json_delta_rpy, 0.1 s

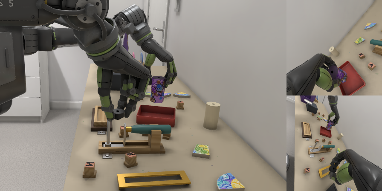R 485 -159 166, -1 1 -100, 45 89 0, 19, tips 15 29 124, 24 63 125, 6 64 125, -10 43 56, -22 42 51. L 513 229 131, -1 0 -100, -100 -1 1, 35, tips 15 -22 124, 22 -72 126, 4 -72 125, -12 -65 122, -27 -67 110. Base. Camera 615 -640 358, -16 94 -30, 98 19 6

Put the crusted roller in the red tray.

{"right": {"grip": 0.04}, "left": {"position": {"x": -0.4, "y": 0.4, "z": -4.4}, "grip": 0.22}}
